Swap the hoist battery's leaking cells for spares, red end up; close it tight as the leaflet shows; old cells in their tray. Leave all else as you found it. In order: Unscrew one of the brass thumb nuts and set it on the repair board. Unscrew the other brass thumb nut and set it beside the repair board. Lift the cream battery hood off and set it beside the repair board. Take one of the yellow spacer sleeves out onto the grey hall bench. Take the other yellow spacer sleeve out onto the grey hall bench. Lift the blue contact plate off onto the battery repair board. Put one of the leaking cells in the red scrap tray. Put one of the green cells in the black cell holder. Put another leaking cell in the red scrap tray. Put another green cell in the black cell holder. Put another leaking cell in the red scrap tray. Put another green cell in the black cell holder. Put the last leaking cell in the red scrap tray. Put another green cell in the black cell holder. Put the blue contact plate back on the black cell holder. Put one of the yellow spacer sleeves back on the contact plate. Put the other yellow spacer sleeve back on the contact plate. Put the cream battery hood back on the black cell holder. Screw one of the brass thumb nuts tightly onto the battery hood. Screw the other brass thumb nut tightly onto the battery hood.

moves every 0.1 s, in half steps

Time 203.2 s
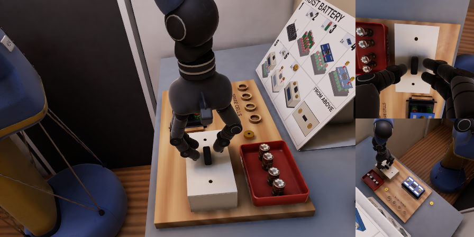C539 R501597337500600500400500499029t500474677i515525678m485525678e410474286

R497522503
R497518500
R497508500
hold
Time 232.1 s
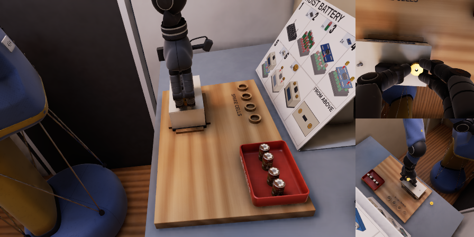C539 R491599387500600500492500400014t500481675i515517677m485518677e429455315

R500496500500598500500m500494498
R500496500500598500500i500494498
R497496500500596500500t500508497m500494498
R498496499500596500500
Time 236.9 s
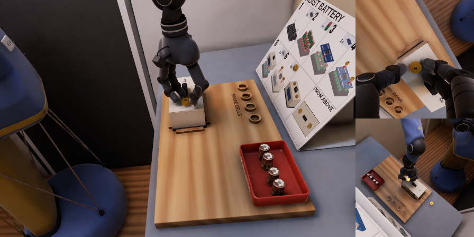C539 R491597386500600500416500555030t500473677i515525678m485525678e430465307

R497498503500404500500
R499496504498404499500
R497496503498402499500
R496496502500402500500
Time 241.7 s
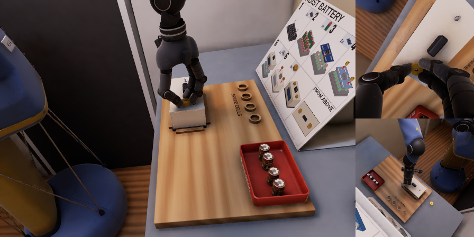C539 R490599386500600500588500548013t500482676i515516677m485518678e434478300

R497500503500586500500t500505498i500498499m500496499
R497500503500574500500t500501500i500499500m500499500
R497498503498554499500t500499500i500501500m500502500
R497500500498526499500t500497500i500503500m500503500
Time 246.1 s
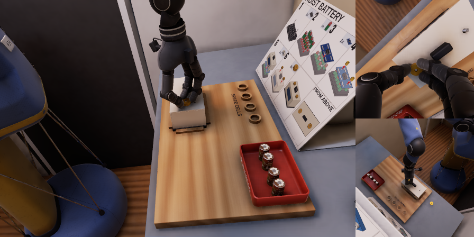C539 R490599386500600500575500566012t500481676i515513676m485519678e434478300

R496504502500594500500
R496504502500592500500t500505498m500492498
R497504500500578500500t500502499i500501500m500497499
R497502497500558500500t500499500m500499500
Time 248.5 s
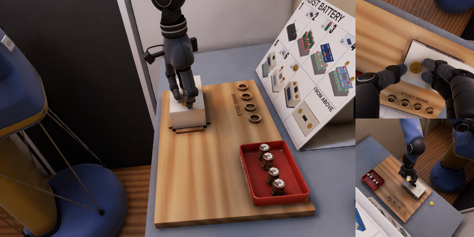C539 R491597386500600500457500590029t500473677i515525678m485524677e432471303

R499496504500406500500m500501501
R497498503498408499500m500502501
R499498502498406499500
R499496502500404500500
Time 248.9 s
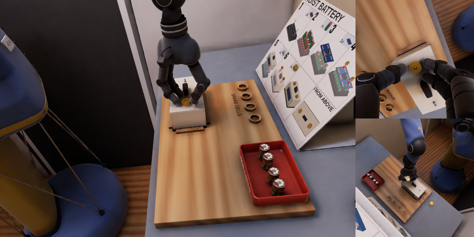C539 R491597386500600499409500541030t500473677i515525678m485526678e431467306

R497496503500402500500
R497500503500402500500
R497502503500404500500t500503500i500497500m500497500e498480517
R497502503500402500500t500505500i500494500m500490500
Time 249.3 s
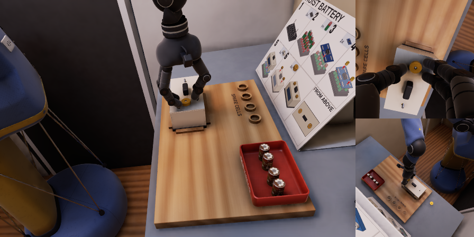C539 R491598387500600500405499468027t500475677i515524678m485525678e430462309

R496504502498402499500t500505500m500495500
R497506503498414499500t500505500i500494500m500494500
R497506503500432500500t500505500i500495500m500496500
R497502503500470500500t500505498i500496498m500495498
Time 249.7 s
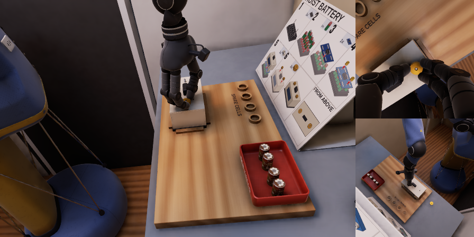C539 R491599387500600499438499422016t500480677i515519679m485517678e430458313

R497502500501514498500t500510495i500491496m500491496
R498502499501552498500t500517492i500486494m500487494
R498500499500578500500i500486495
R498500499500592500500t500516493m500487495
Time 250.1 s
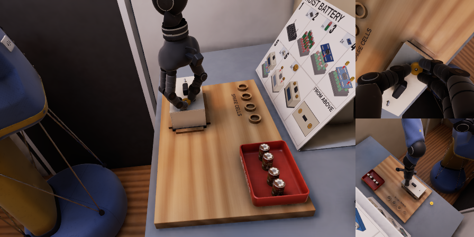C539 R491599387500600499411500454012t500482675i515517677m485516677e431461311

R498500499500596500500
R497500497500596500500
R496500499500596500500
R496500499500584500500
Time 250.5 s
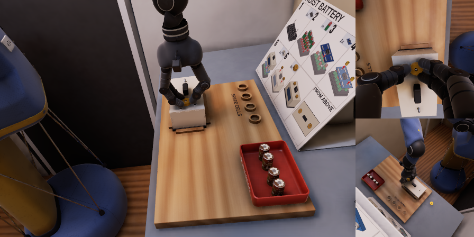C539 R491599386500600500402500520013t500481675i515516677m485517677e432465308

R496500499500566500500
R497500500500542500500i500490496
R497500503500520500500
Rt500517493i500494497m500483494
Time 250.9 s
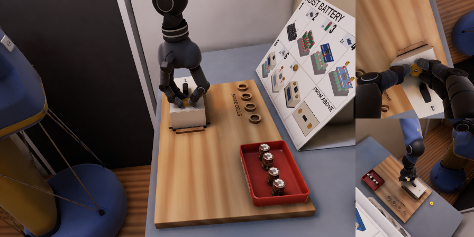C539 R491599386500600500410500543012t500481675i515513676m485519677e432467306

hold
hold
R499500504498512499500t500515494i500496498m500486496
R497500503498526499500t500512496i500497499m500488497
R497500503500526500500t500506498i500499500m500494499
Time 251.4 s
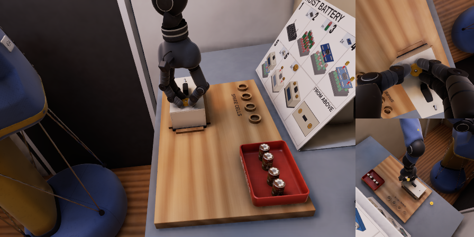C539 R491599386500600499413500550012t500481675i515513676m485519677e432468306

Rt500499500i500501500m500499500
Rt500499500i500502500m500501500
R499500504498504499500t500497500i500503500m500503500
R500500503t500497500i500504500m500504500
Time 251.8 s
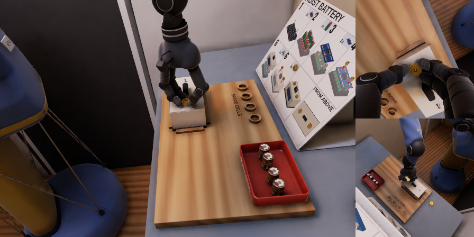C539 R491599386500600499416500555016t500479676i515516677m485520677e432468306

Rt500495500i500508500m500506500
Rt500493501i500510501m500507501
Rt500492501i500510501m500508501
Rt500493501i500509501m500507502
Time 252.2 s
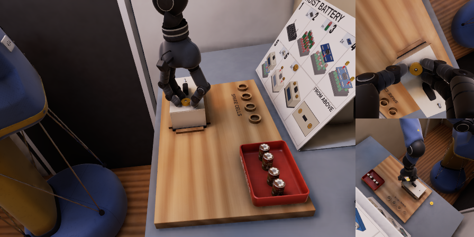C539 R491599386500600499416500555028t500474676i515524677m485524677e432468306

Rt500495501i500507501m500506502
Ri500504501m500504501
Rt500504499i500497500m500499500
Rt500509498i500493499m500495499
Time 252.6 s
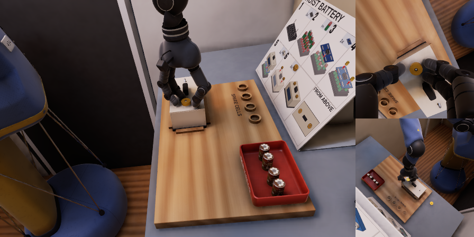C539 R491599386500600499417500555033t500471676i515527677m485526677e432468306

Rt500512497i500491498m500493498
hold
R497482500t500503499i500497499
R496456502t500497501i500502501m500502501
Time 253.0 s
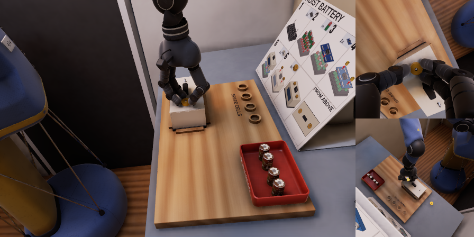C539 R491597386500600499417500555017t500480674i515520676m485520676e432467306

R495448524500490500500t500492502i500506502m500506502
R493456557500472500500t500492502i500507502m500507502
R493474587500456500500t500494502
R493490605500444500500
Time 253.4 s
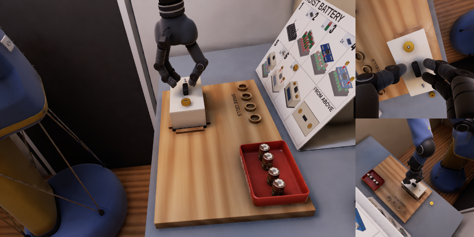C539 R490590400500600499406500533032t500472676i515526678m485526678e433459315

R491500614500440500500
R490504616502440501500
R490512613502442501500
R492520604503446500500e554508576
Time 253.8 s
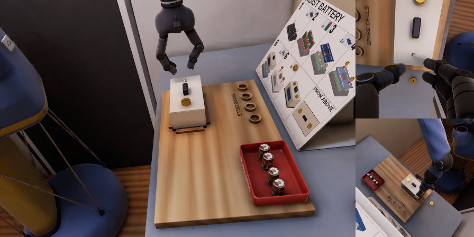C539 R489592425500600498401500489033t500471677i515527678m485527678e443451338

R491536596503448500500e562534559
R492558586503454500500e564538566
R494570577503460500500
R495572570503464500500
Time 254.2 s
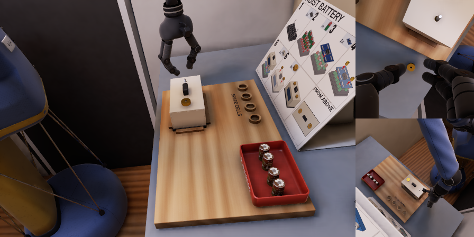C539 R489605443500600498410499457033t500471677i515527678m485527678e456456357

R494564553503472500500e549542548
R495550533503482500500e546556514
R498528514504492498500e532548491
Re516528488
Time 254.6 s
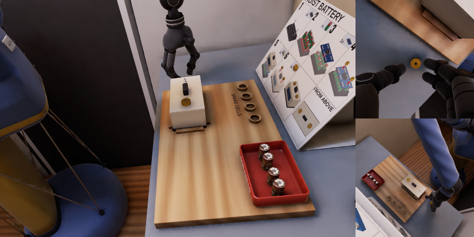C539 R488615449500600499416500446033t500471677i515527678m485527678e465464364

R497498500
hold
R497498503500500500500
R499504502t500502499i500499500e510518495
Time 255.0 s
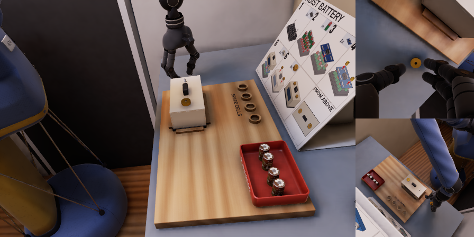C539 R488615450500600499416500446033t500471677i515527678m485527678e465465363

R499516502t500505499i500497500m500498500e522542487
R499526502t500502499i500499500m500500501e527548487
R500528500t500503499i500498499m500498499e523536498
R499524502t500500501i500499500m500499500
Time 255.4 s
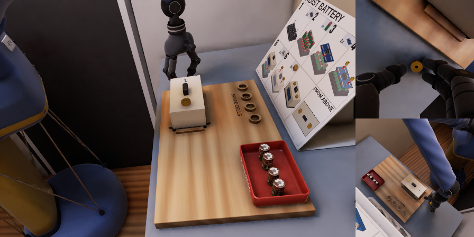C539 R489621450500600499416500446028t500475676i515524677m485525678e470472361

R496520502t500503500i500498500m500497500
R496514502t500505499i500496499m500496499
R497504500t500499500i500501500m500500501
hold
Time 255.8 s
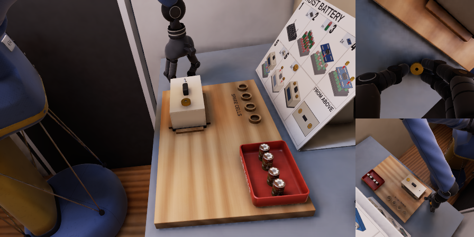C539 R488623450500600499416500446024t500477676i515523677m485523677e471474363

Rt500502501i500498501m500498501
Rt500503501i500497501m500496501
Rt500504500
Rt500504500i500495500m500495500
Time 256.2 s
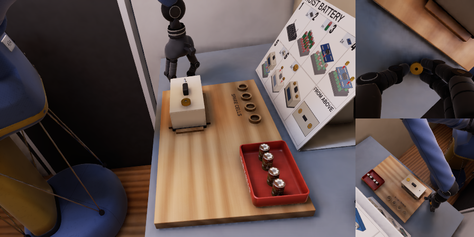C539 R488623450500600499416500446020t500479677i515521678m485521679e471474362

Rt500503499i500498499m500498499
Rt500505498i500496498m500496498
Rt500507497i500494498m500494498
Rm500495499
